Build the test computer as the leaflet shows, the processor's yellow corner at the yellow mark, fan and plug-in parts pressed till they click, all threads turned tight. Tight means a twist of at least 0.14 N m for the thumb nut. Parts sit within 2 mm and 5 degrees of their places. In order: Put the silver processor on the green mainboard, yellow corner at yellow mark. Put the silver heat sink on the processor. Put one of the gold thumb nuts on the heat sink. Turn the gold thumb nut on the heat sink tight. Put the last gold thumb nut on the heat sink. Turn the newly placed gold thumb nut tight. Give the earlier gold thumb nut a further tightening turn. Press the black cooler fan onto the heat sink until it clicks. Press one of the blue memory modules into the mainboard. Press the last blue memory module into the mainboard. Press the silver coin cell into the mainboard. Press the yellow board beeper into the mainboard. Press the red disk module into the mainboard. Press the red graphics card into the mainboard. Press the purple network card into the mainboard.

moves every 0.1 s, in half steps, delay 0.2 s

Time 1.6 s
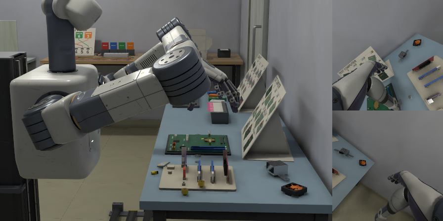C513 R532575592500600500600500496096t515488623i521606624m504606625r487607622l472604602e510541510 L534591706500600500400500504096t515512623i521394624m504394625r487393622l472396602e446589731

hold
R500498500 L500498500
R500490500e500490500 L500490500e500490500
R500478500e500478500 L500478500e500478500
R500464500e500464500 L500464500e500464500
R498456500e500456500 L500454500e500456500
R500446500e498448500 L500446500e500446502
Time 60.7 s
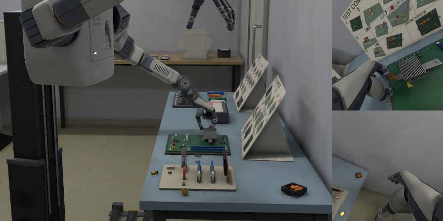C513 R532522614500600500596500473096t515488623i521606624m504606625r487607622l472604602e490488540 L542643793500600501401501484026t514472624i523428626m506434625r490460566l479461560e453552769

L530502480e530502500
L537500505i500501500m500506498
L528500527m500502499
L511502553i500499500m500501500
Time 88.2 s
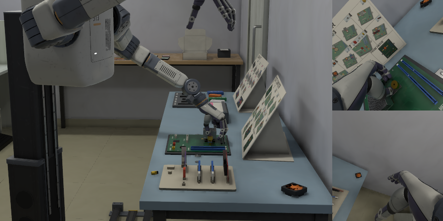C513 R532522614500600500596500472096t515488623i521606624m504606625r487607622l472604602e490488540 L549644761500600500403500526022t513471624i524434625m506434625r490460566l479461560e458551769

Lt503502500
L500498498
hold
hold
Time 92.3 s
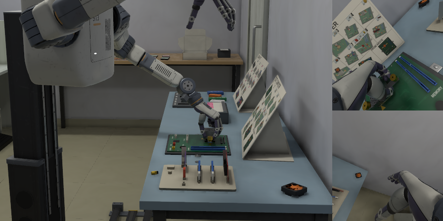C513 R532522614500600500596500472096t515488623i521606624m504606625r487607622l472604602e490488540 L543644763500600500403500526024t513472624i524432626m507434625r490460566l479461560e453550770

L515502490i500509498e509520493
L519500508i500502499m500507498e513516494
L513500506m500505499e512504498
Li500498501m500501500
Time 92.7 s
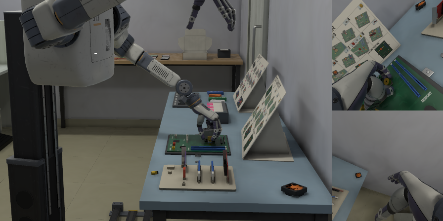C513 R532522614500600500596500472096t515488623i521606624m504606625r487607622l472604602e490488540 L543644757500600500403500526025t515472624i524434625m506430626r490460566l479461560e453549770

Li500499501
hold
hold
hold
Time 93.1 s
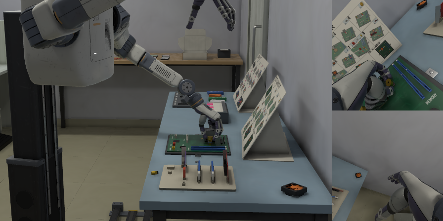C513 R532522614500600500596500472096t515488623i521606624m504606625r487607622l472604602e490488540 L544644758500600500403500526023t515472624i524434626m506434625r490460566l479461560e454550770

L500502500
hold
hold
hold
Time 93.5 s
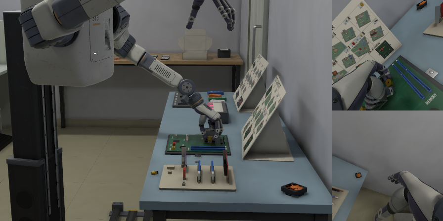C513 R531522614500600500596500472096t515488623i521606624m504606625r487607622l472604602e490488540 L544644758500600500404500526023t515472624i524434626m506434625r490460566l479461560e454550770

L500500500500482500500e485514494
L500500500500464500500e463544481
L500500500500452500500
L500500500500448500500
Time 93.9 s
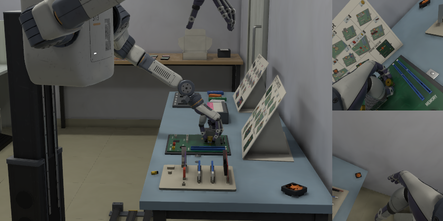C513 R532522614500600500596500472096t515488623i521606624m504606625r487607622l472604602e490488540 L544644758500600500402500520023t515472624i524434626m506434625r490460566l479461560e453551770

L500500500500432500500
L500500502502418500500
L500498502502434498500
hold
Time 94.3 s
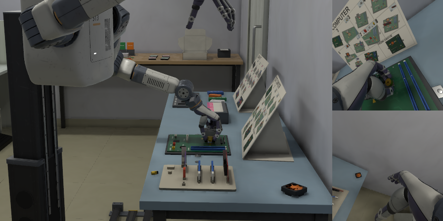C513 R531522614500600500596500472096t515488623i521606624m504606625r487607622l472604602e490488540 L544644758500600499402499480023t515472624i524434626m506434625r490460566l479461560e443567760

L500500502502492500500
Lt500495500i500506500m500505500
L500502500
Lt500495500i500506500m500505500
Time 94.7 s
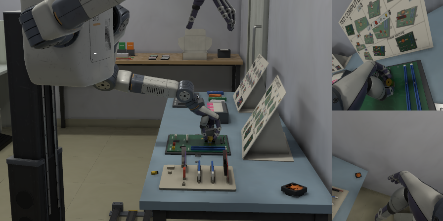C513 R532522614500600500596500472096t515488623i521606624m504606625r487607622l472604602e490488540 L544644758501600500409501459023t515472624i524434626m506434625r490460566l479461560e440579750

Lt501500500i500501500m500505500
Lm500505500
Lt501494498i499506498m500502499
Lt502481494i498511496m499506496r500500498l500500498
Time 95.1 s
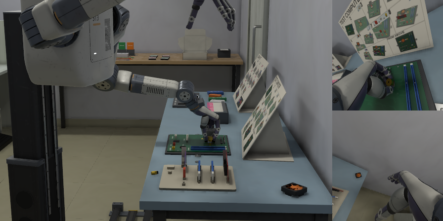C513 R531522614500600500596500472096t515488623i521606624m504606625r487607622l472604602e490488540 L544644758500600500409501459016t515470625i524438626m507440626r490460566l479461560e440579749

Lt503471488i497516494m499511493r500500497
L500500498500504500500t503473489l501500497
L500500498500530500500t504473490r500500497l501499497
L502498498500562500500i498516494m500511495r500500497
L500500498498574500500t504472489i498517494m500512495l500500498
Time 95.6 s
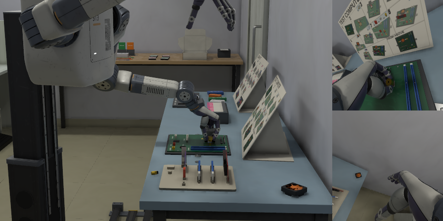C513 R531522614500600500596500472096t515488623i521606624m504606625r487607622l472604602e490488540 L544644758500600500408501460012t514467624i524439626m506441624r490460564l479461558e440579750

L500500498498564500500t504470487i497518493m499512494r500500497l500500498
L499500496498554500500l500500498e563394562
L500500498500550502500m499513494r500499497l500499498e556424539
L502498500500550502500e536466515
